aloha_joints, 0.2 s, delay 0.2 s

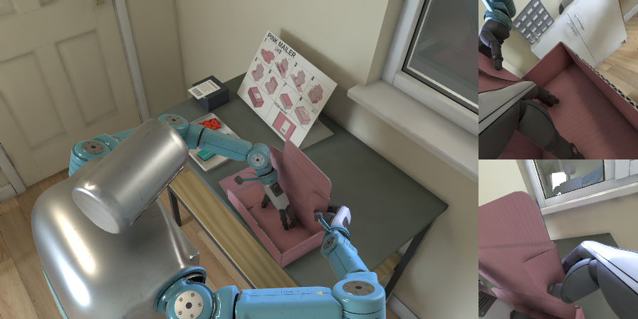R joints 111 43 -136 101 135 13 34, 577 -112 143, 5 83 -56, 100 -9 -3, 2, tips 14 34 124, 21 51 125, 4 52 124. L joints 75 21 -86 72 97 -50 -47, 521 15 15, 0 -2 -100, -6 100 -2, 96, tips 15 11 123, 21 -101 126, 3 -106 124. Torso joints 284. Base. Camera -59 -551 1173, 41 54 -74, 79 -61 0
[1.308, 0.367, -1.496, 1.259, 1.700, -0.868, -0.814, 1.00, 0.015, 0.011, 0.123, 0.021, -0.101, 0.126, 0.003, -0.106, 0.124, 1.942, 0.744, -2.378, 1.760, 2.353, 0.229, 0.586, 0.03, 0.014, 0.034, 0.124, 0.021, 0.051, 0.125, 0.004, 0.052, 0.124, 0.284, 0.000, 0.000, 0.000]

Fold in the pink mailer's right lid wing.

[1.311, 0.413, -1.537, 1.369, 1.605, -0.807, -0.638, 1.00, 0.015, 0.009, 0.124, 0.021, -0.103, 0.125, 0.004, -0.104, 0.125, 1.849, 0.786, -2.236, 1.719, 2.234, 0.109, 0.604, 0.00, 0.015, 0.048, 0.119, 0.020, 0.040, 0.121, 0.005, 0.049, 0.123, 0.284, 0.000, 0.000, 0.000]
